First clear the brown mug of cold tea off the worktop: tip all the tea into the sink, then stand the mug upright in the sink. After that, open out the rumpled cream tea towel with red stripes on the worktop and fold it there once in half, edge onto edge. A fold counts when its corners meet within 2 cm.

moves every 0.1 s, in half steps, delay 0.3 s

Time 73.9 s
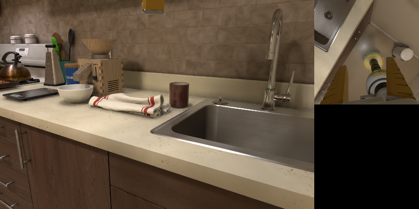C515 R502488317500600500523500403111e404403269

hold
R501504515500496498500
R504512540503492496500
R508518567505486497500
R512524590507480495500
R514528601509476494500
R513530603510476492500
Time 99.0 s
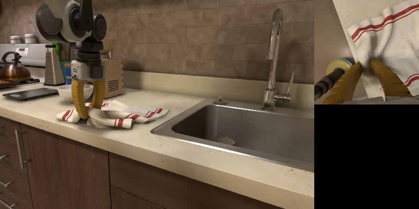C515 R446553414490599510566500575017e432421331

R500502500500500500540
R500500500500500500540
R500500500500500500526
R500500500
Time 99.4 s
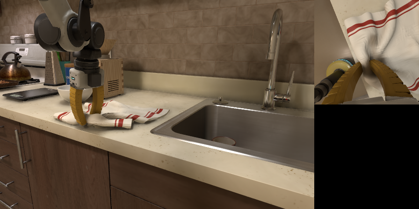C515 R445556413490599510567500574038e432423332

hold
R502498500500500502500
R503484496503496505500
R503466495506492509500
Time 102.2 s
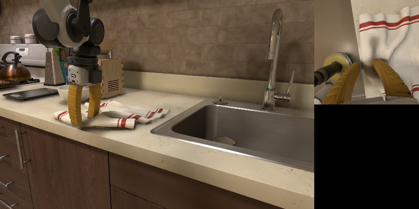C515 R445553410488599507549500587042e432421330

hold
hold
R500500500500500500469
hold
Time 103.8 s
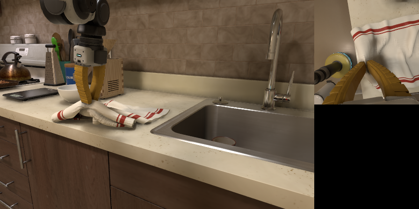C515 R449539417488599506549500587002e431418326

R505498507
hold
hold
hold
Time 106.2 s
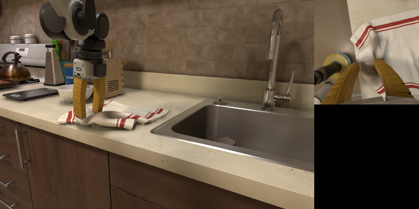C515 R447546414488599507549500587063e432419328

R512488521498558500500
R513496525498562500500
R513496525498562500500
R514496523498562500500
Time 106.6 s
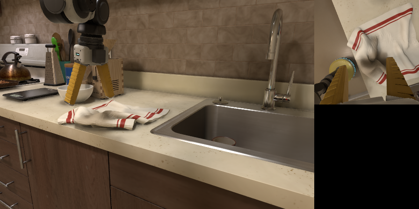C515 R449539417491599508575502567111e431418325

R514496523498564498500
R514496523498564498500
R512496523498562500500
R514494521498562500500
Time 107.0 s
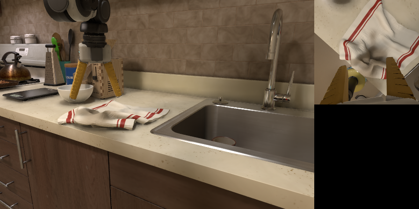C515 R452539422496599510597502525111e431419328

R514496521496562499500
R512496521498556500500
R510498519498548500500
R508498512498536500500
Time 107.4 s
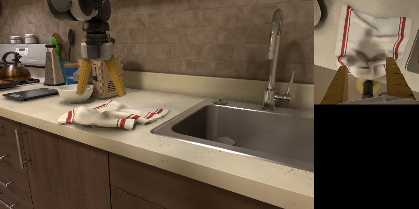C515 R455538427501600508598501478111e431421331

R504498509500524498500
R501498504500512498500
hold
hold
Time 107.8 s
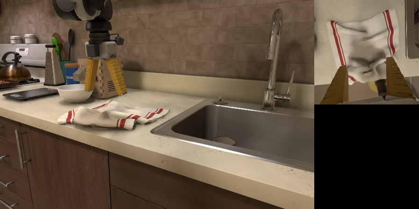C515 R457537430503600506587500451111e431423333

hold
R509518514498498502495
R521538529495498503500
R528556543493498505500
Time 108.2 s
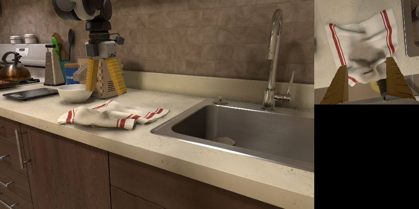C515 R457537430504600506587500450111e431423333

R526562542493498505500
R517558528495498503500
R508550512498500502500
R500544500
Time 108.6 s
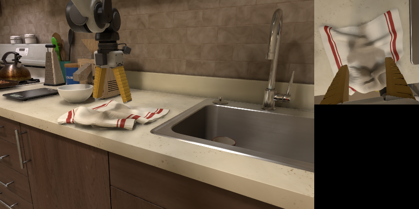C515 R462548438501600501587500451106e435435344

R497540495
R491524486
R485506476
R480504469500500500497
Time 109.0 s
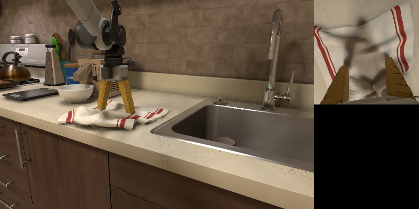C515 R463558439500600500587500451106e437441349

R481504472500500500496
R489502483500500502509
hold
R500504500
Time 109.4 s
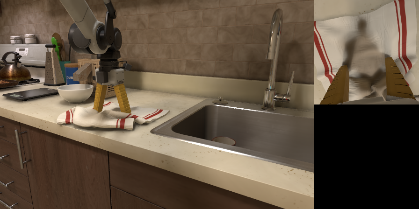C515 R459559434500600501587500451106e435437346

hold
R500504500500500500500
hold
hold
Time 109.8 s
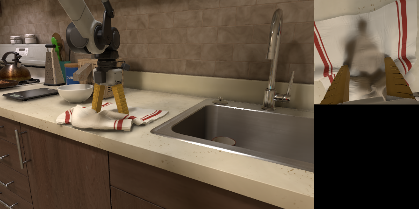C515 R459558433500600500587500451105e435437346

R491504486
R481504472500502500500
R477504463
R478504461500502502500
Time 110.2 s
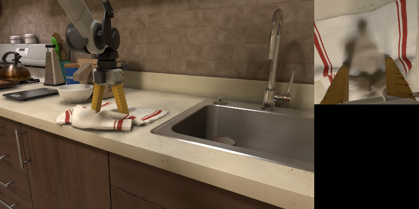C515 R458559432500600500587500451106e435436345

R478504461
R476504460498504500500
R475504462
R477504463500502502500
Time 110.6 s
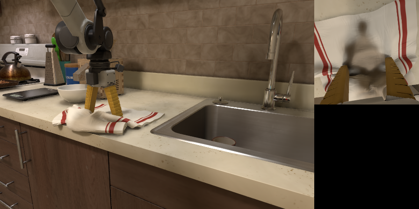C515 R453559424500600501587500450106e433431341

R478504461500502502500
R476504460
R477504464498502500500
R482504470
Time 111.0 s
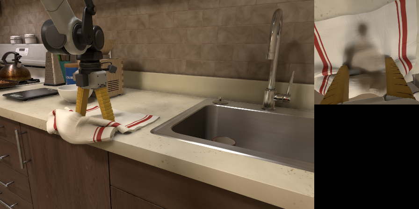C515 R448558416500600501586500448106e430427337

R488504479500502502500
hold
hold
hold
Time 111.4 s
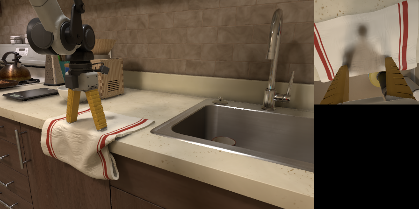C515 R445558410500600501585500447106e429424334

hold
hold
hold
hold
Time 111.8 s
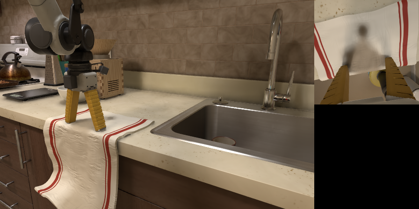C515 R444558409500600500585500447106e429424334

hold
hold
R510504519
R522504539
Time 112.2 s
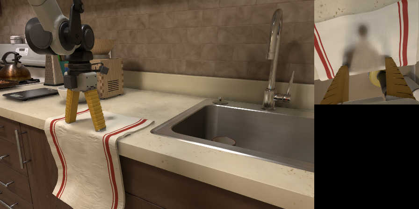C515 R444558409500600500585500447106e429424335

R530504551
R532504552
R532504554
R532504554
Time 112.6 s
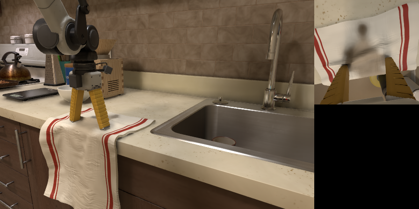C515 R448558416500600500585500447106e430427338

R532504554
R532502554
R532504554
R534504554
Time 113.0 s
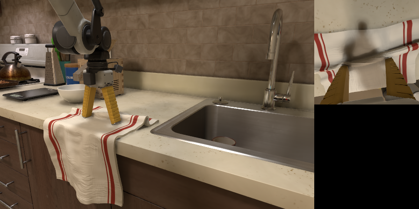C515 R455558427500600500585500447106e434433343

R532502552502500498500
R532504554505500497500
R532502554507500495500
R532502554507500495500
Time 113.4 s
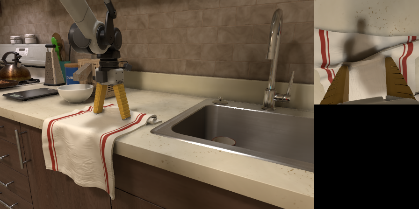C515 R461558438500600500585500447106e437440348

R532502554509500496500
R532502554509500494500
R532502552511500494500
R534502554512500492500
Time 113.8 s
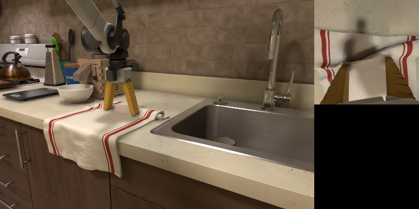C515 R468558449502600504585500447106e439447352

R534500554514500491500
R533500556516500491500
R534500554517500489500
R534500554519500490500
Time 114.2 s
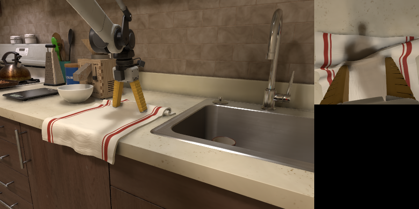C515 R474558460507599511585500447106e440454355

R532500554519500490500
R532500552519500490500
R530500551517500489500
R526500542514500491500
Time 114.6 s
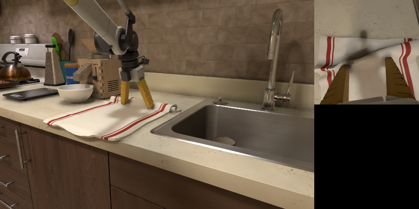C515 R481558471514596523585500447106e442459358

R515500526509500494500
R508500512
hold
hold
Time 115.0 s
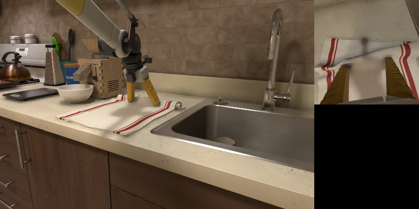C515 R486558479519593531585500447106e442464359

R489502483500500502500
R479502465497500504500
R473502455495500503500
R471502455493502505500
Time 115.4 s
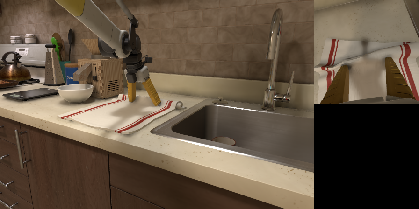C515 R486558479519593531585500447106e442462359

R473502453491502504500
R473502453493500505500
R474502456493500505500
R476502460493500505500
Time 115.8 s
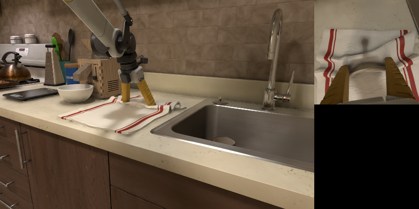C515 R480558469517595527585500447106e440453355

R486502479
R495502493
hold
hold
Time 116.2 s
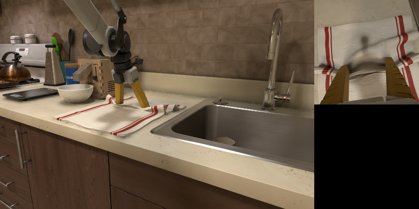C515 R475558461515596524585500447105e439448352

hold
hold
R505478507
R512456519502500498500
R528454543509500494500
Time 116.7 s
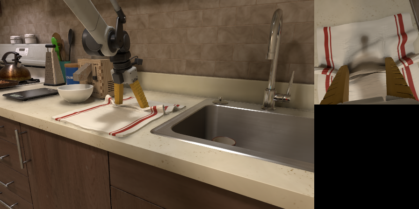C515 R475558461515596524585500447106e439448352

R539466565517500489500
R548484582523500486500
R550502582526500485500
R540518562519500488500
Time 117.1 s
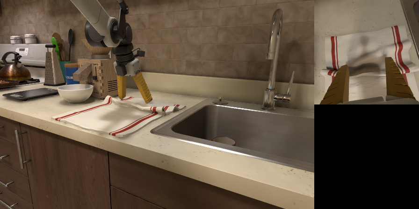C515 R480549470518594529585500447105e439449353

R526532542514500493500
R517538528
R512536519505500497500
R512522521507500495500
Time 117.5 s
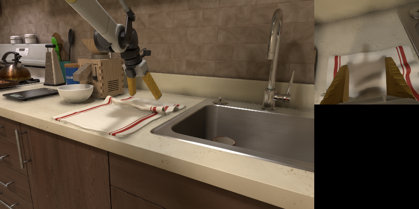C515 R489553484526587541585500447105e442460358

R515506526511500494500
R518500530514500493500
R522502533514500491500
R522502533514500491500
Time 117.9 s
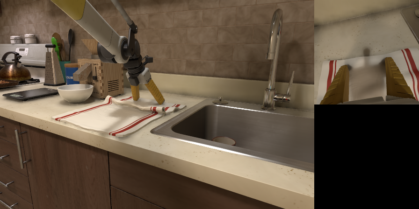C515 R492557488528584546585500447105e443466360

R520502533514500491500
R521502535516500491500
R519502535516500491500
R520502533514500491500
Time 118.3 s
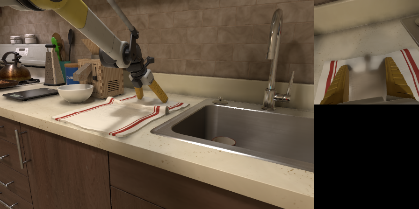C515 R496557495534577554585500447106e443471361

R517502528512498492500
R510504519
R505502507504500499500
hold
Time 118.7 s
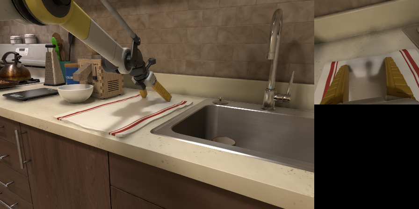C515 R500557502538569561585500447106e444478363

hold
R495482493
R495458483498500500490
R509442465495502503490
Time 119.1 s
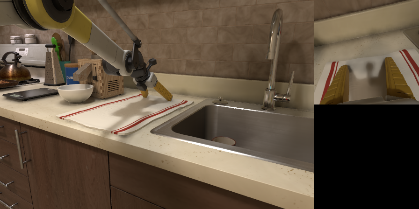C515 R501557503539568562585500447106e444478363

R529438451491502506460
R551446443488502508460
R561456441486504509460
R555468450486504509460
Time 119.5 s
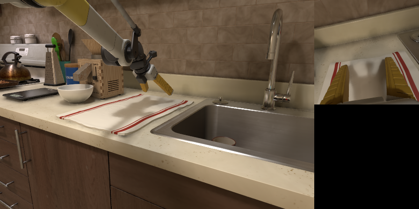C515 R503546496538571560584500446105e445464359

R540478465491502506471
R520488482495502503500
hold
hold
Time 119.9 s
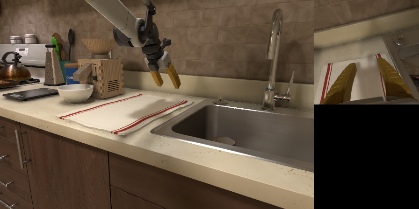C515 R514538485534578552583501445066e450457354

hold
hold
R500500500
hold
hold
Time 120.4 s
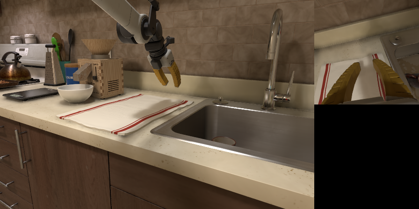C515 R515538484534579551583500444040e450457353

R523512509507496495500
R543524517515492489500
R553536519519492490500
R547544520518492492500
R535548518512494492500
R523550515507498495500
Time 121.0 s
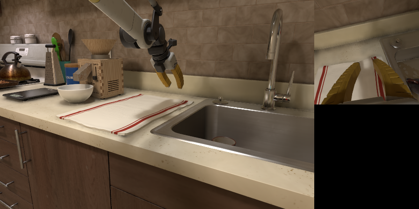C515 R521541487536573558585500447040e454462354

R510548512
R504540509
R503526505
hold
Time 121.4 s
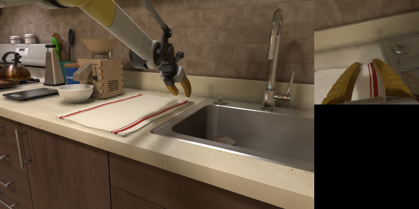C515 R528552490537567565587500450040e457473356

hold
R500502500498500500490
R500502500500500500490
R500502500500500500490
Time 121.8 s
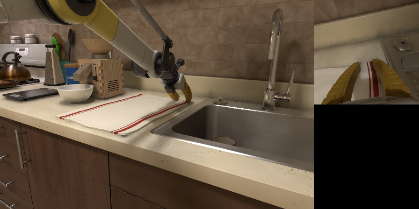C515 R528556491537567565587500450040e458476357

hold
R500502502500500500490
R500502502500500500490
R500502500500500500490
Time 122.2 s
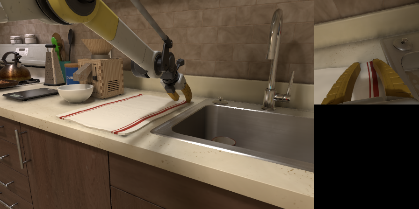C515 R528556491537567565587500450031e458476357

R500502500500500500490
R500502500500500500490
R500502500500500500493
R500500500500500500494
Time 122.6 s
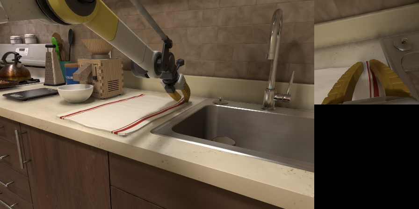C515 R528556491537566565587500450016e458476357

hold
hold
hold
hold
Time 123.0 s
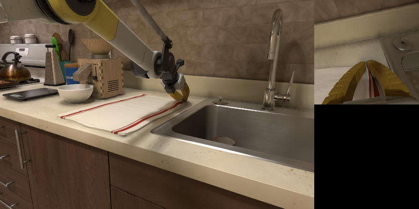C515 R528556491537566565587500450004e458476357

hold
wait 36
R492482488498500502500
R483460472495500503500
R476442460
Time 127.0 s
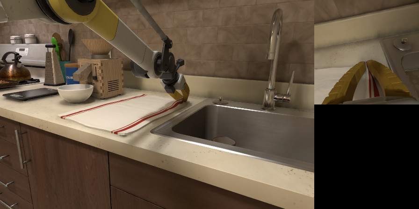C515 R528556491537566565587500450004e458476357

R472436457495500503500
R469438455
R467440450495500503500
R464446446495500503500
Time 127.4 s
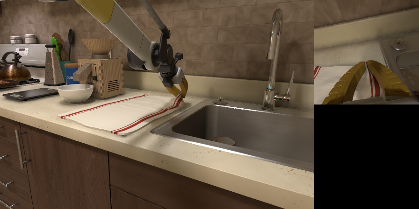C515 R524547485536568563587500450004e455459352

R463452441
R460462438498500502500
R459470434
R457476432
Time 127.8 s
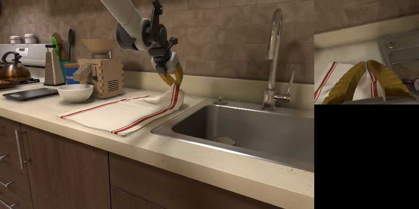C515 R517534473535571561587501450004e450441344

R455480429498500500500
R455484431
R455486431
R455486429
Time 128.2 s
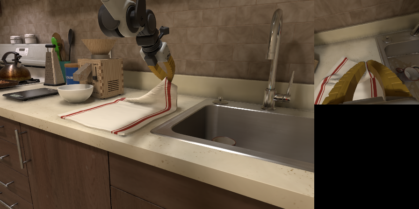C515 R507528459535571561587501450004e444427333

R455490429
R453504431
R457518434
R460532437
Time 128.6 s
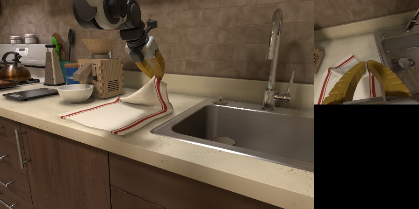C515 R497525443535571561587500450004e438418323

R463544441
R464554446
R467560450
R469562453
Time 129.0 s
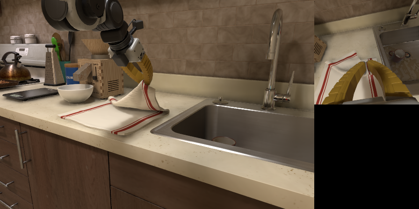C515 R488529429535571561587500450004e435414318

R471560453
R474552460
R480540469
R489522483
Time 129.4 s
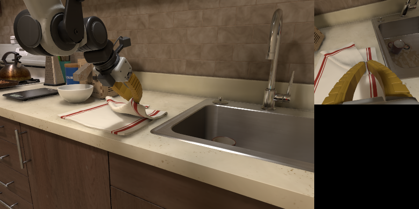C515 R481542418535571561587500450004e436418324

R495508493
hold
hold
hold
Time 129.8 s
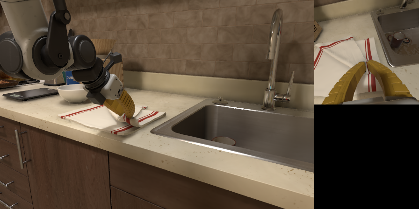C515 R477549412535571561587500450004e436420327

hold
R500500500500500500540
hold
hold
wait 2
